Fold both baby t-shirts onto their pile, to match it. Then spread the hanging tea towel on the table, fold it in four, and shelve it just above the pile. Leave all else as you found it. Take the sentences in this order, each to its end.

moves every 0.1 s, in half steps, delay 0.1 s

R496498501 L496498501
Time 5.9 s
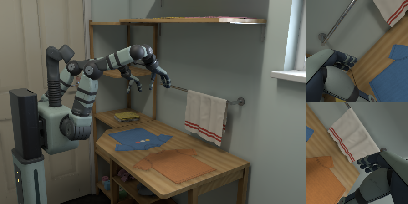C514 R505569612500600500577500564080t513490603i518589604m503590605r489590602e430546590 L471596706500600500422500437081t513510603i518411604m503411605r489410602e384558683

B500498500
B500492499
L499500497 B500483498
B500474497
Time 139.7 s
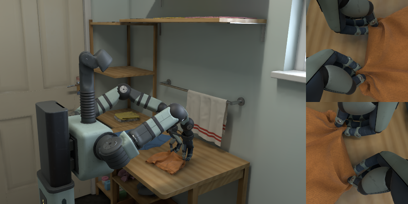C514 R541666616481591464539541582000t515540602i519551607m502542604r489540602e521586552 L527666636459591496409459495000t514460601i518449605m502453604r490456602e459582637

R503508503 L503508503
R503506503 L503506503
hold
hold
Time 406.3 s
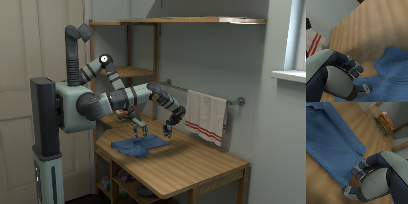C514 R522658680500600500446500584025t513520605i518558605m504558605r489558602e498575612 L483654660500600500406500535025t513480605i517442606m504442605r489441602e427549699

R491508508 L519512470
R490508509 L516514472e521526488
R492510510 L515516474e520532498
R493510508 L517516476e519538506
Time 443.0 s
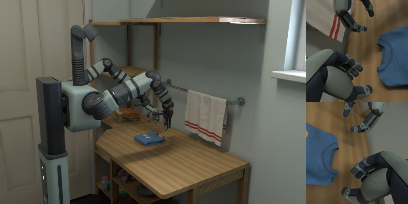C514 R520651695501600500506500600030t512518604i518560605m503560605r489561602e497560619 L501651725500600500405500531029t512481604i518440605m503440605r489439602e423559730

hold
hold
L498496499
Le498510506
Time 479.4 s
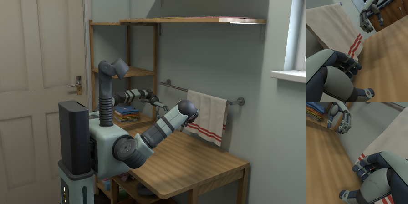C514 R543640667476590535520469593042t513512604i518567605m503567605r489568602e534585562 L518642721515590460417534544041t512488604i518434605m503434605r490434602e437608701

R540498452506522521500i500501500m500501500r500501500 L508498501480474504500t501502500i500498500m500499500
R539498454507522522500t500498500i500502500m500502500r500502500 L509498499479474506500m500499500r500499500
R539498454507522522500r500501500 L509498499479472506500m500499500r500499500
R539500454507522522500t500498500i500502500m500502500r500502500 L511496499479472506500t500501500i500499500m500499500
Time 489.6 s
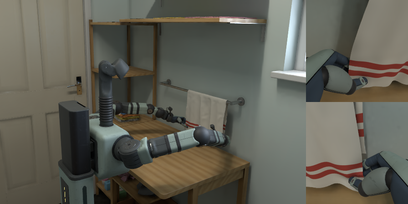C514 R595655654468550580593500538000t513540601i518548604m503548604r489545602e549611550 L557654710562550440431500428002t513467604i517452605m503452605r490456602e441623703

Rt502512494 Lm500506500r500504500
hold
Lm500505500
Lt500495498i500503499m500501499r500498500
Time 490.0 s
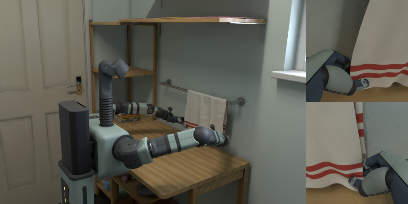C514 R595655654468550580593500538000t513540601i518548604m503548604r489545602e549611550 L557654710562550440431500428003t513470605i518450605m503458606r490462602e441623703

Lt501486496i500508498m500503498r500498500
Lt502478491i499512495m500504496
Lt502479491i499511496m501506497
Lm501506497
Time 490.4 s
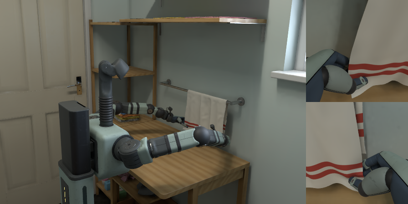C514 R595655654468550580593500538000t513540601i518548604m503548604r489545602e549611550 L557654710562550440431500428000t513465604i518454605m503459605r490460602e441623703

Lr500501500
hold
Lt501482491i500511495m500507496
hold
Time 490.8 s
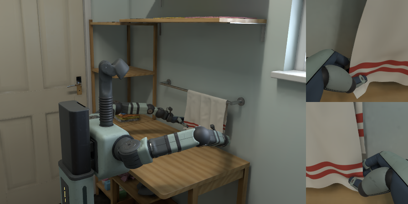C514 R595655654468550580593500538000t513540601i518548604m503548604r489545602e549611550 L557654710562550440431500428000t514462603i517454605m504459605r490461602e441623703

hold
hold
hold
hold
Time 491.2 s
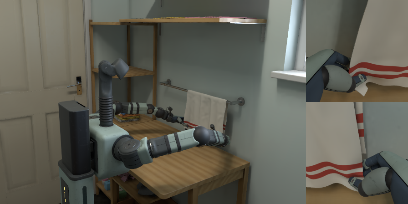C514 R595655654468550580593500538000t513540601i518548604m503548604r489545602e549611550 L557654710562550440431500428000t514460602i518453605m503462603r490461602e441623703

hold
hold
hold
hold
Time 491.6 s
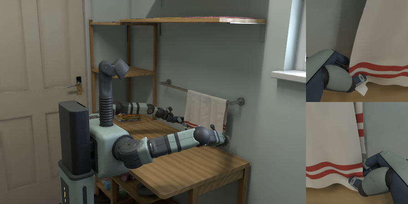C514 R595655654468550580593500538000t513540601i518548604m503548604r489545602e549611550 L557654710562550440431500428000t514460602i518453605m503462603r490461602e441623703

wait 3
R490498492497500501500 L490498492497500501500
R481496487497500503500 L481498487496500505500
R476494483496500505500 L476496483496500507500
R475494481496500507500 L474496483496500507500
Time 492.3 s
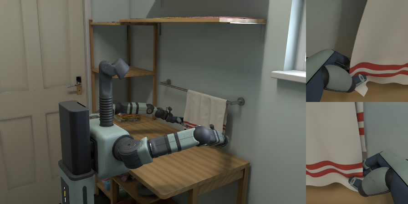C514 R593655653467551580593501538000t513540601i518548604m503548604r489545602e549609548 L556654709562550439431498428000t514460602i518453605m503462603r490461602e439622704

R475496481495500509500 L472496482496500507500
R473494480495500509500 L471494480496500507500
R469492479495500509500 L469492479495500509500
R468488476493500508500e496490475 L467490478495502509500
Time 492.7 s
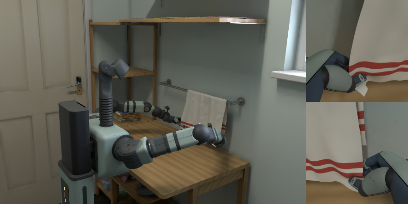C514 R589655650464551578592507537000t513540601i518548604m503548604r489545602e548606544 L551654706560551438431493428000t514460602i518453605m503462603r490461602e434620705

R466486476493498508500m501497499e495488477 L466490476492502510500
R466486476494498511500 L466490476492500510500
R465486478494500511500 L466486476492500510500i499513495
R464486475492500510500 L464484477494500511500
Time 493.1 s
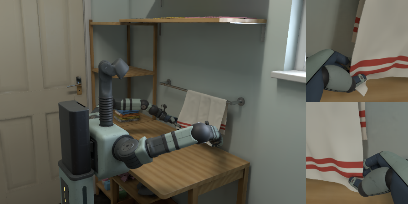C514 R582652645461553575592515537000t513540601i518548604m503548604r489545602e546602538 L544652701556552435432484429000t514460602i518452605m503462603r490461602e429617705

R462484474492500512500 L462484474494500511500
R463482472492500512500 L462484474492500512500
R462478474492500510500 L463480472492500512500
R462474474492500510500 L462476474492500512500e481494500
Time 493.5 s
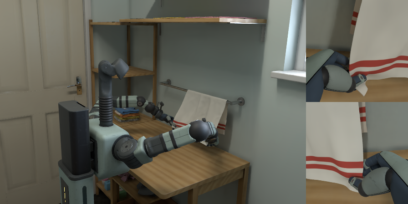C514 R574650640457553573590524536000t513540601i518548604m504548604r489545602e543598533 L536649696552553433433476429000t514460602i518452605m503462603r490461602e424614705

R462468474492500512500 L460470474492502510500
R460464474492500512500 L460466474494502511500
R460460474492500512500i499490496 L461460472494500513500r500501500
R463458472494500511500 L461456472492500512500
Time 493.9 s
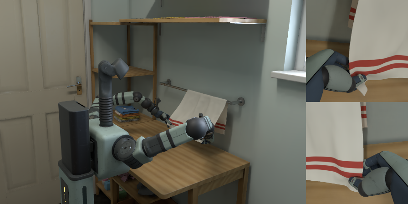C514 R565643634452554569587535534000t513540601i518547604m504548604r489545602e540593527 L527643690547553429436465432000t514460602i518452605m503462603r490461602e419612705

R462456474494500511500 L462456474492500512500
R462456474492500512500r500499500 L464456475492500512500
R464458475492500512500 L464456475492500512500
R467458478492498510500 L464458475494502511500
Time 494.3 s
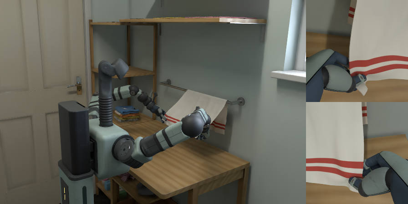C514 R557634628448553567584544532000t512540601i517547604m504548604r489545602e535589522 L519634685543552426440456434000t514460602i518452605m503462603r490462602e415607703

R467458478495498509500 L467460478495502509500
R469460479496500507500 L469460479496500507500
R469462479496500507500 L469460479496500507500
R470460481496500507500 L469460479496500507500
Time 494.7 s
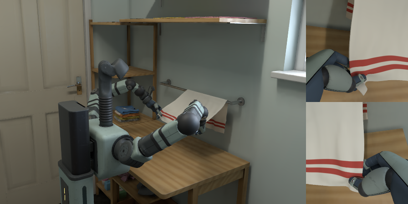C514 R550626624444552564581550530000t512540601i517547604m504548604r489544602e531586519 L512626680539552424443449436000t514460602i518451606m503462603r490462602e413603702

R470460481496500505500 L471462480496500505500
R472462482496500505500 L473464480496500505500
R475464481496500505500 L474464483496500505500
R476464483496500505500e496498494 L476462483498502506500
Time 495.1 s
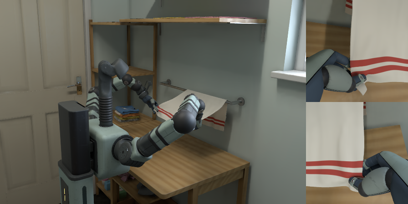C514 R544618620442552563579555528000t512540601i517547604m504548604r489544602e527583516 L506618676537551422445445438000t514460602i518451606m503462603r490462602e411599700

R477464486496500505500e503504499 L478464484498502506500e496474486
R479466487496500505500e504504501 L480466485496500505500e491472484
R482468485496498505500e502500501 L480468485496500505500e489472483
R481468487498498506500e497496501 L479470487496500505500
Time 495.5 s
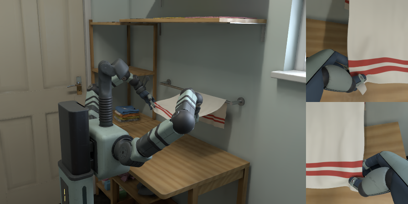C514 R539611616440551561577558526000t512540601i517547604m504548604r489544602e526583515 L502610673535551421447441439000t514460602i518451606m503462603r490462602e409594697

R483470488499500504500e497496501 L483472488
R482474490497500503500e501498504 L484474490499500504500
R486476491497500503500 L486476491499500504500e495478484
R488480492 L488478492497500503500e493478485
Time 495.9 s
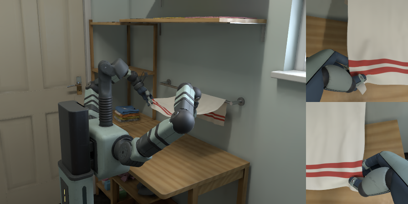C514 R536604614438551560575561526000t512540601i517547604m504548604r489544602e526582515 L498605670533550420449438440000t514460602i518451606m503462603r490462602e408590695

R491486495499500502500 L492484493
hold
hold
hold
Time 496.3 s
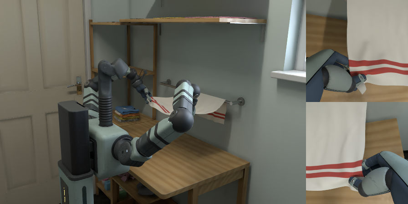C514 R534602613437550560574563525000t512540601i517547604m504548604r489544602e525581515 L496601669532549419450437441000t514460602i518451606m503462603r490462602e407587693

hold
R497498497
hold
hold
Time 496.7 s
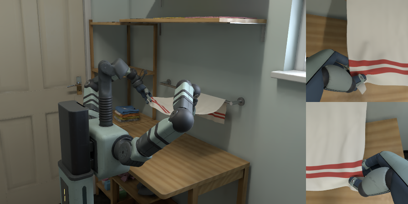C514 R534602613437550559574563525000t512540601i517547604m504548604r489544602e525581515 L497602669532549419450437441000t514460602i518451606m503462603r490462602e407587693

hold
R498496499 L498496499
R498488499e501490503 L498488499e503488499
R498476499e501478503 L499476497e503476499
R499466497e502466501 L499466497e502466501
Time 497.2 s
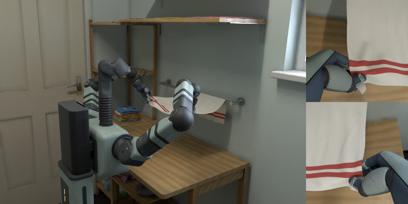C514 R534600613437550559574563525000t512540601i517547604m504548604r489544602e525581515 L497600669532549419450437441000t514460602i518451606m503462603r490462602e407586693

R499458497e502458501 L498458499e502458501
R499450497e499452502 L498450499e503452499
R498446499e498450506 L498444499e504448495
R498446499e498452506 L497446497e504450495
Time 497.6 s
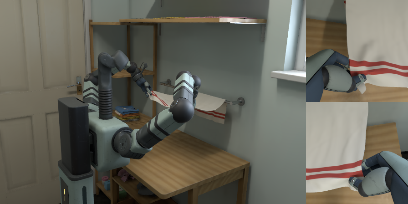C514 R534590613437550560574563525000t512540601i517547604m504548604r489544602e525572515 L497590669532549419450437441000t514460602i518451606m503462603r490462602e407578693

R498452499e499456504 L499452497e503456499
R499460497e502460501 L498460499e502460501
R499460497e502460501 L498460499e502460501
R498460499e502460501 L498460499e502460501
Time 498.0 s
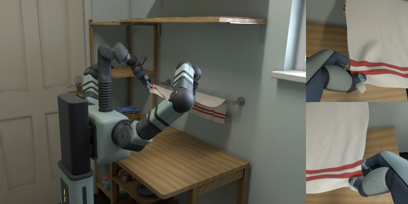C514 R534581613437550559574563525000t512540601i517547604m504548604r489544602e524562516 L497581669532549419450437441000t514460602i518451606m503462603r490462602e407568692

R496456499e499458502 L499456497e503458499
R496458499e499460502 L499458497e502458501
R499460497e502460501 L498460499e502460501
R499460497e502460501 L498460499e502460501
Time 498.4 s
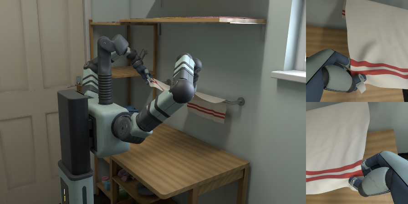C514 R534572613437550559574563525000t512540601i517547604m504548604r489544602e524554516 L497572669532549419450437441000t514460602i518451606m503462603r490462602e407559692

R498460499e502460501 L498460499e502460501
R498458499e501458503 L497458497e502458501
R498458499e502458501 L497458497e502458501
R499456497e501456503 L498456499e502456501
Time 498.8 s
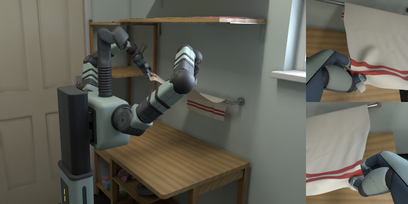C514 R534563613437550559574563525000t512540601i517547604m504548604r489544602e525545516 L497563669532550419450437441000t514460602i518451606m503462603r490462602e407551692

R499456497e502456501 L498456499e502456501
R499456497e502456501 L499454497e502456501
R496456499e502456501 L499454497e503456499
R496456499e499458502 L498456499e503456499
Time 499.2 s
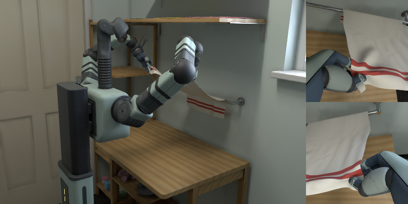C514 R535554613437550559574563525000t512540601i517547604m504548604r489544602e525536515 L497554669532549419450437441000t514460602i518451606m503462603r490462602e407541692

R498462499e502460501 L496462499e501462503
R499472497e505466498 L496472499e500468506
R499484497e504478499 L499484497e501480504
L499494497
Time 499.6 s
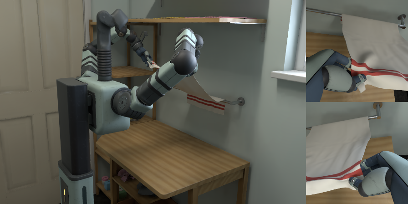C514 R534547613437550559574563525000t512540601i517547604m504548604r489544602e525527515 L497547669532549419450437441000t514460602i518451606m503462603r490462602e407533693

hold
hold
hold
R496496499
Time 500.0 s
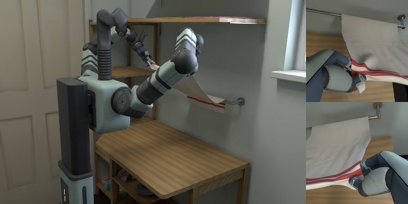C514 R535547613437550559574563525000t512540601i517547604m504548604r489544602e525527515 L497547669532549419450437441000t514460602i518451606m503462603r490462602e407533693

hold
hold
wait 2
R493498496 L493498496
R490498492e505506498 L490498492
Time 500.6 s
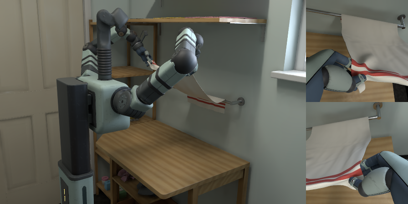C514 R534547613437550559574563525000t512540601i517547604m504548604r489544602e525526515 L497547669532549419450437441000t514460602i518451606m503462603r490462602e407533693

R487498489e508510496 L487498489
R485498488e506510496 L485498488
R483498488e503506492 L483498488
R481498487 L481498487
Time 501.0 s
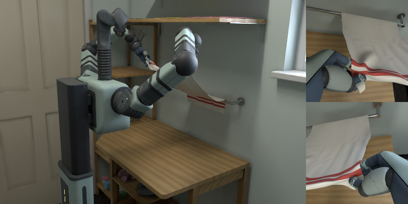C514 R532547611437550560574563525000t512540601i517547604m504548604r489544602e526528514 L494547667532549419450437441000t514460602i518451606m503462603r490462602e405533693

R481498487 L479498487
R481498487e503510492 L479498487
R479498487e504512493 L480498485
R479498487e504512493 L482498485502500501500
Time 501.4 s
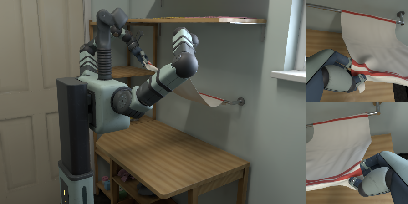C514 R528547609437550560574563525000t512540601i517547604m504548604r489544602e526529512 L490547665532549419450437441000t514460602i518451606m503462603r490462602e402534693

R481498487 L482498485
R481498487 L481498487
R483498488 L481498487
R483498488 L483498488
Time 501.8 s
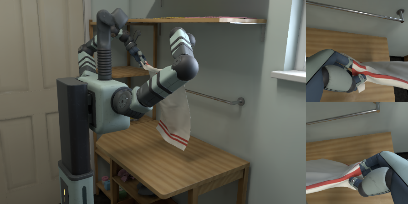C514 R525547607437550560574563525000t512540601i517547604m504548604r489544602e526531510 L487547662532550420450437441000t514460602i518451606m503462603r490462602e400535693

R486498491 L487498489
R488498492 L488500492
Re506506500
hold
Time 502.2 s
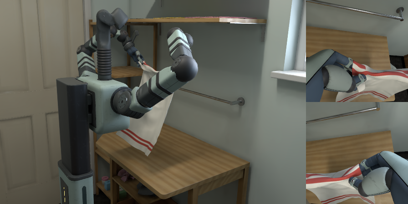C514 R522546605437550560574563525000t512540601i517547604m504548604r489544602e525532508 L484547660532550420450437441000t514460602i518451606m503462603r490462602e398536693

hold
hold
hold
L497498497
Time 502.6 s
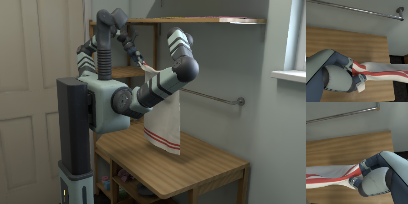C514 R522547605437550560574563525000t512540601i517547604m504548604r489544602e526533508 L484547661532550420450437441000t514460602i518451606m503462603r490462602e398536693

hold
hold
hold
hold
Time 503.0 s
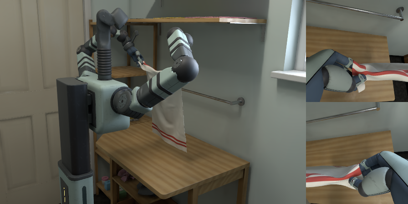C514 R522546605437550559574563525000t512540601i517547604m504548604r489544602e526532508 L484547660532550420450437441000t514460602i518451606m503462603r490462602e398536693

hold
hold
hold
hold
